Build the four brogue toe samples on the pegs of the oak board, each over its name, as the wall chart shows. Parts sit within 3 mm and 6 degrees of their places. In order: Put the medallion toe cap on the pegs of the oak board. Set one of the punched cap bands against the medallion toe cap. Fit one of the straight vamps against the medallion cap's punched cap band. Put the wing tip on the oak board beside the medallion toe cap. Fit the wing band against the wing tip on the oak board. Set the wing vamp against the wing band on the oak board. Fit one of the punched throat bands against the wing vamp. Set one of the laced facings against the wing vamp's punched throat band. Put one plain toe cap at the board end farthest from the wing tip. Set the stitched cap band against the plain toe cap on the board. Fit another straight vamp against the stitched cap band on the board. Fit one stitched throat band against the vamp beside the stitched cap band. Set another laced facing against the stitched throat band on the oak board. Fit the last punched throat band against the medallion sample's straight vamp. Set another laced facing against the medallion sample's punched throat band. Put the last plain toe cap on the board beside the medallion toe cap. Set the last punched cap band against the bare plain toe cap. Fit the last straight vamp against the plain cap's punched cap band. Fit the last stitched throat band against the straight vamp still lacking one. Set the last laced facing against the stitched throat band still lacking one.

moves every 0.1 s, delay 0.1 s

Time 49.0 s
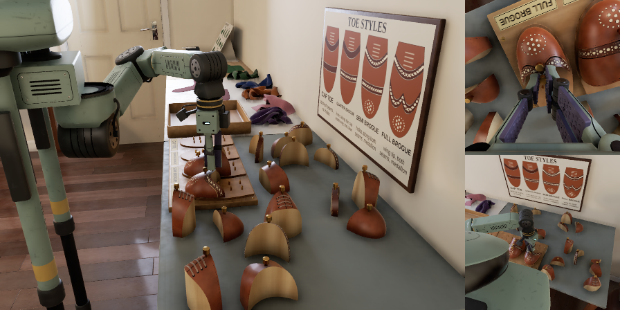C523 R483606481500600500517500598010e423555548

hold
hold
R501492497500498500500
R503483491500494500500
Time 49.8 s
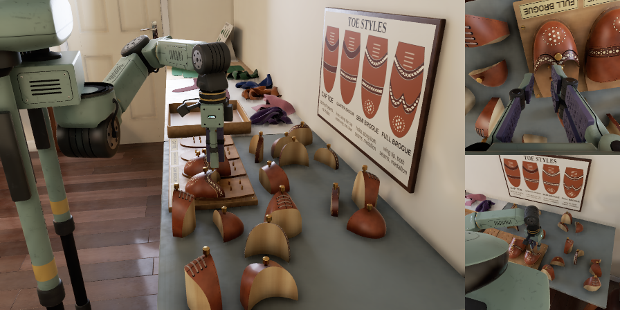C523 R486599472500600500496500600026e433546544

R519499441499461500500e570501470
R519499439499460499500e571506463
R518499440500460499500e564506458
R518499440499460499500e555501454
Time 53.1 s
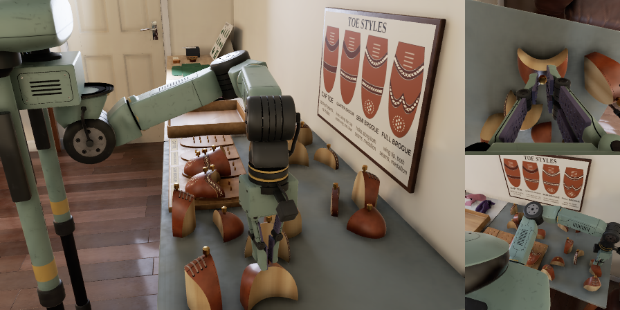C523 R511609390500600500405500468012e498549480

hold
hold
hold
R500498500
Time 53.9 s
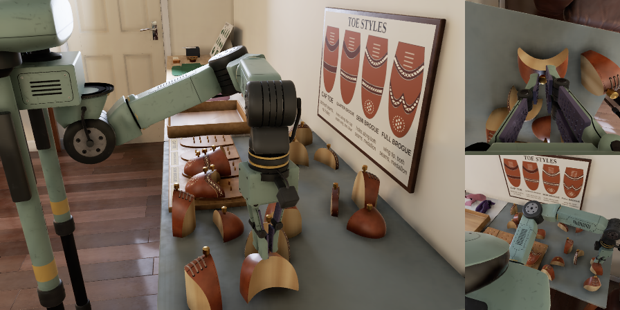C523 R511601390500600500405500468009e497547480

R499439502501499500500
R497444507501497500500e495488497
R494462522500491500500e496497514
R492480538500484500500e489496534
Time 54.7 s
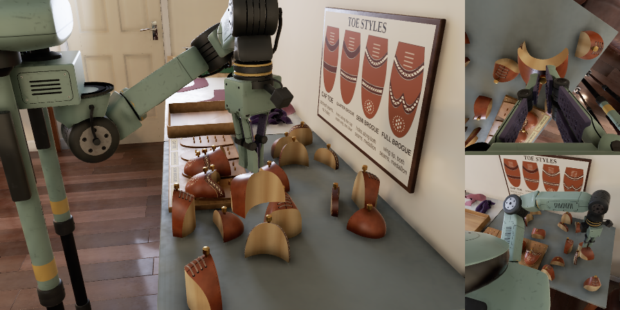C523 R506573414501600499422500437009e487536496

R486500563501473501500
R486500563501473501500
R485500563500472501500
R485500562500473500500
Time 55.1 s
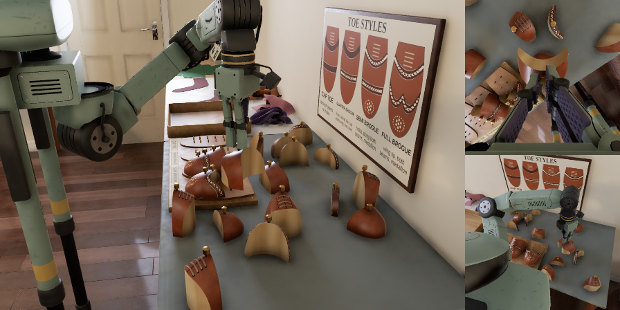C523 R500573440500600500453500412009e470536519

R485500563501473501500
R485500563501472501500
R486501562501473501500e440505527
R487505558500475500500
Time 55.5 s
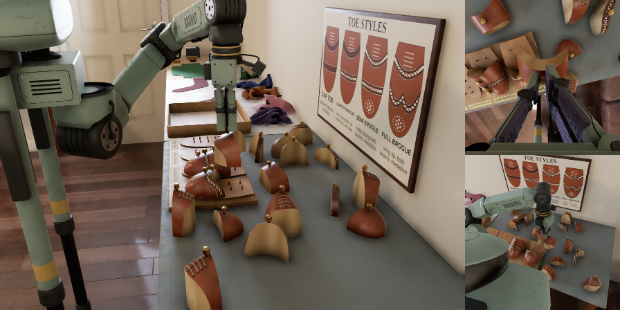C523 R493573467500600500491500400009e447538536

R490517543500481500500
R493531526501488500500
R497545513
R500549504
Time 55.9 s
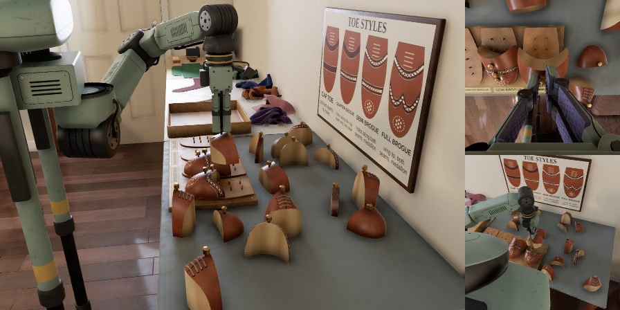C523 R489582483500600500515500401009e428544544

R500542501500500500500
R500529500
R500514499
hold
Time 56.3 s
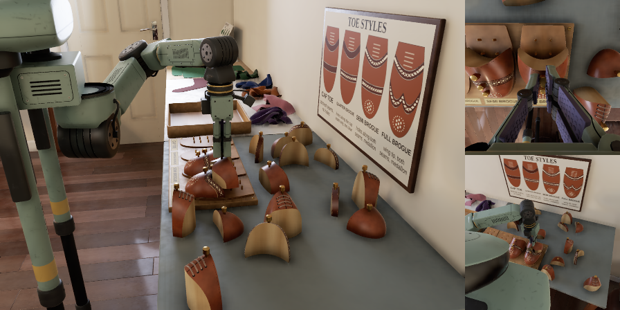C523 R489598483500600500515500401009e427551547

hold
hold
R499500500
R497502500
R497503500
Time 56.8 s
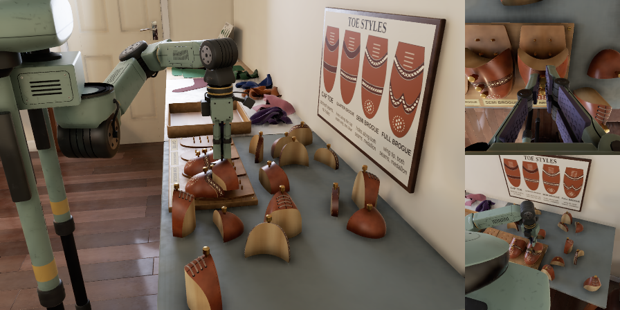C523 R489599483500600500515500401009e427552547

R498504500
R499505500
R500506500
R500506500500499500500
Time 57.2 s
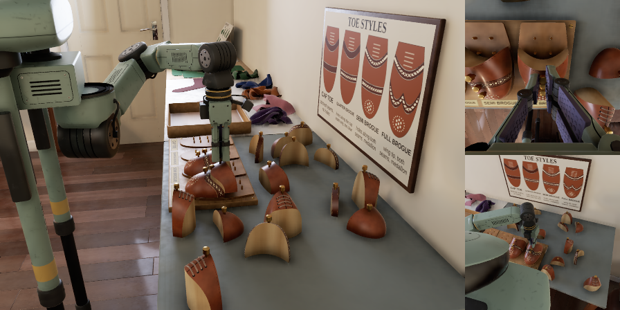C523 R488601483500600500515500401009e426552547

R500505500
R500505500
hold
hold
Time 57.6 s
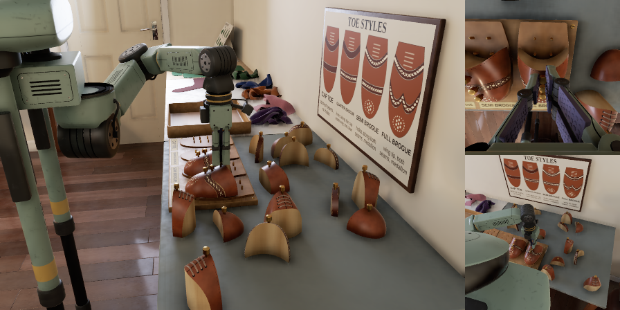C523 R488603483500600500516500401009e426553547

R500499500500500500517
R500500500
hold
hold
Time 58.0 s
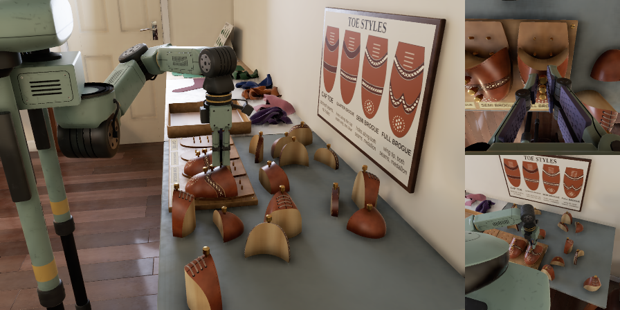C523 R488603483500600500516500401017e426553547

hold
hold
hold
R501493498500502500500
R502482495500505500500
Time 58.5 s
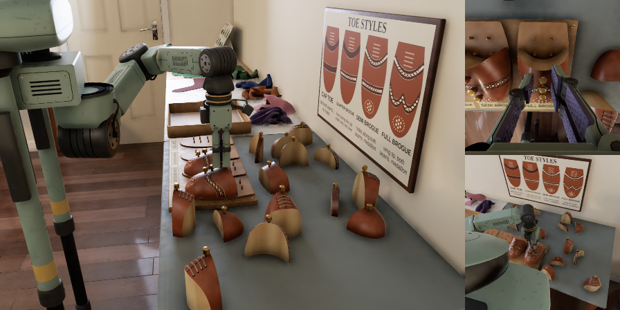C523 R488603483500600500516500401026e427553547

R507478484500514500500
R513484470500526500500
R518492459500536501500
R520496454500541500500
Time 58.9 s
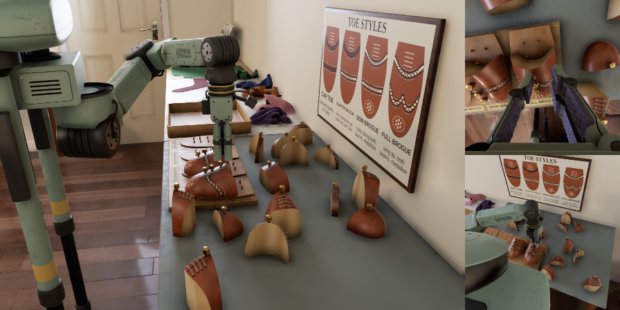C523 R491596476500600500495500400026e435551545

R521498452500543500500e562508476
R521499451500544500500
R521499451499543500500
R520499451499543500500e543492465
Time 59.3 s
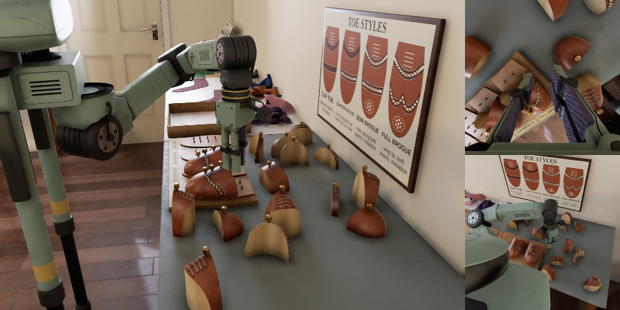C523 R500595456499600501438500421026e461552535

R520498452499542500500e538489463
R521498452500543499500
R521500454499541499500
R519503456499539500500
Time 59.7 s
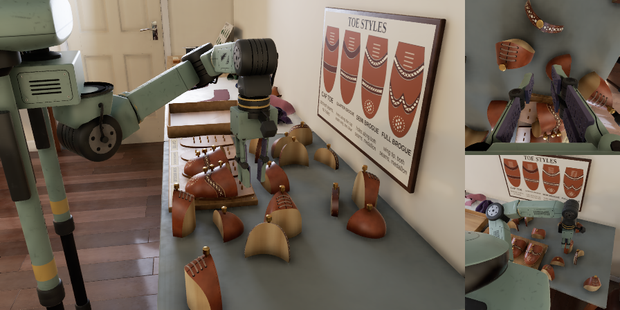C523 R509594436499600501404500472026e479550519

R515508466500531500500
R509514479500519499500
R504514491499508499500
hold
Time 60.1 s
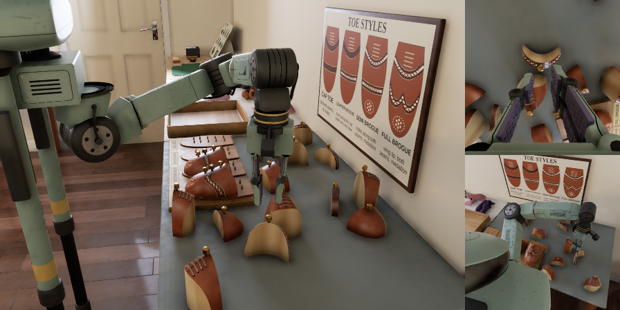C523 R515597421499600501401499517026e490555505

hold
hold
R500501500
R500506501
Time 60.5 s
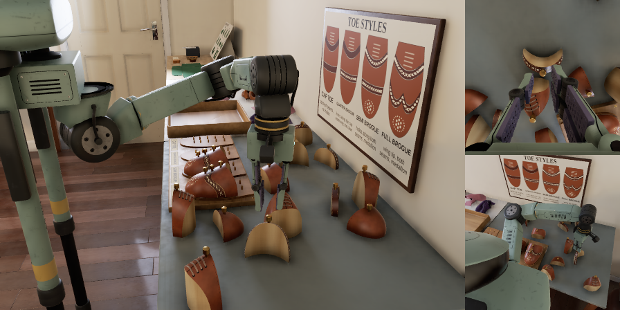C523 R515599421500600500402500519026e491556505

R500512501
R500516501
R500515500
R500511500
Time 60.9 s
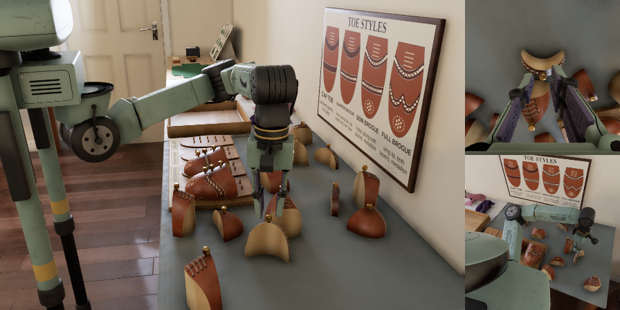C523 R515604421500600500402500518027e491558506

R500507500
R500504500
hold
hold
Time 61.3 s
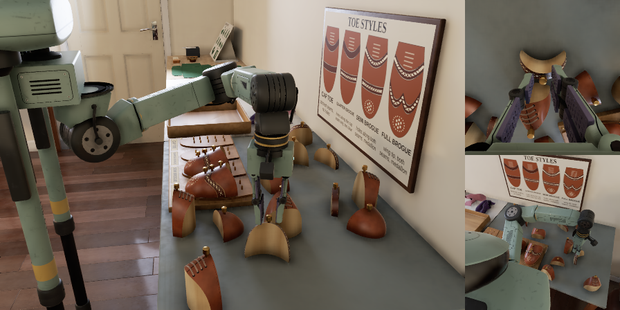C523 R515607421500600500402500518026e491559506

hold
R500500500500500500474
hold
hold
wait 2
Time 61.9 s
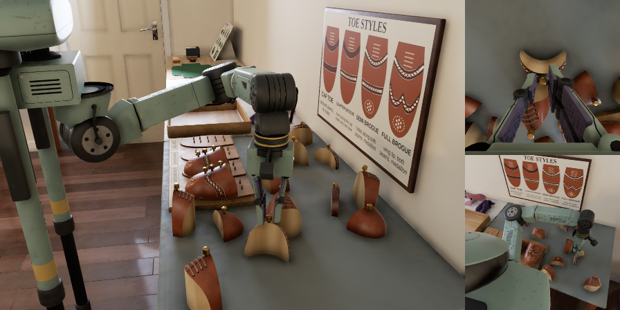C523 R515607421500600500402500518014e491559506

hold
hold
hold
hold
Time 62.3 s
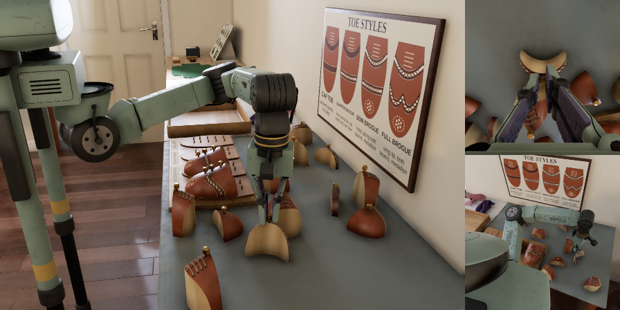C523 R515607421500600500402500518009e491559506

hold
R500492500
R500479500
R499462500
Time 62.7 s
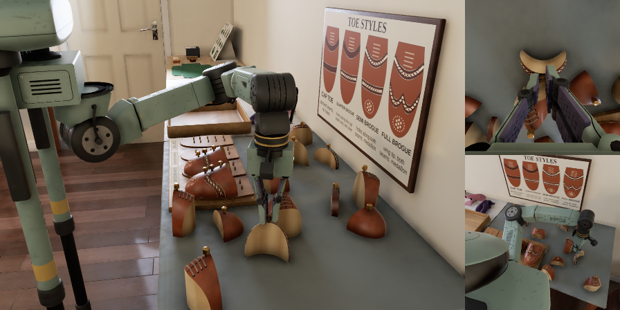C523 R515606421500600500402500518009e491559506

R500447500
R500440502500499500500
R499440504500497500500
R495449513500488500500
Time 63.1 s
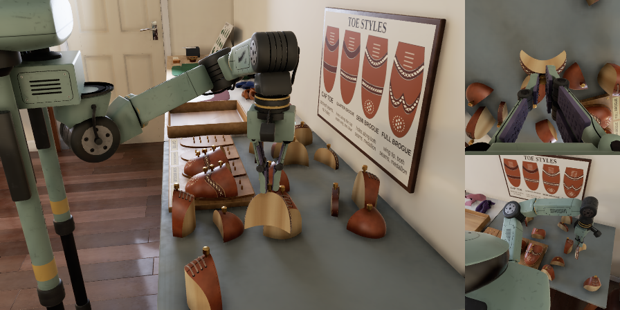C523 R515586421500600500402500518009e489549504

R491464526500476500500
R488477538500467500500
R485485546500461500500
R484491548500459501500
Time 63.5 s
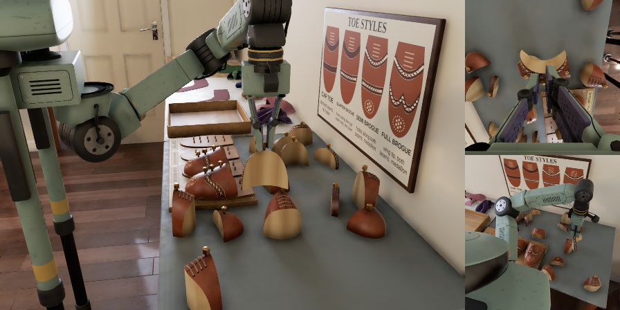C523 R513570429500600500400500495009e480539510

R484497548500458501500
R485501548501458501500
R485503548501458501500
R485503548500458500500e451497527
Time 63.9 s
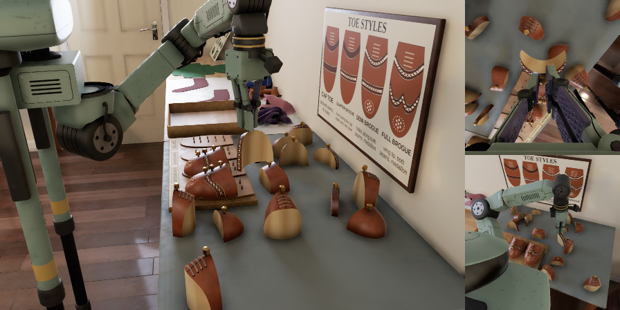C523 R505567451500600500426500433009e462535525

R484503548500458500500
R484504547500459501500
R485506546501460501500
R488515539501466500500
